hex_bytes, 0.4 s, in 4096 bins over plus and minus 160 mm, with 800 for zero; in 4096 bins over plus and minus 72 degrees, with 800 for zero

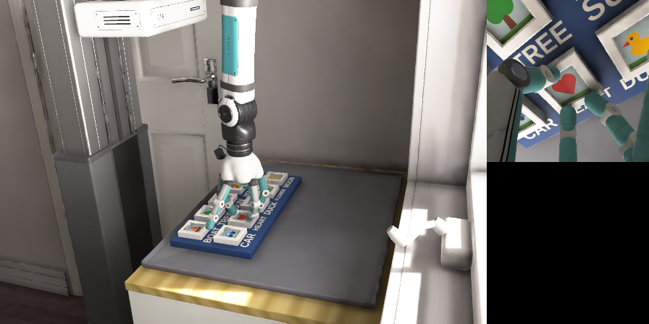R -32 558 1073, 0 100 0, 93 0 -36, 36, tips 0 -26 148, 111 -36 131, 16 21 148, -15 21 148, -113 -36 129. Camera 612, -2 37 93, 100 6 0

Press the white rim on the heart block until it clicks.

7F380D733800800800C66800800800800800800800800800800800800800800800
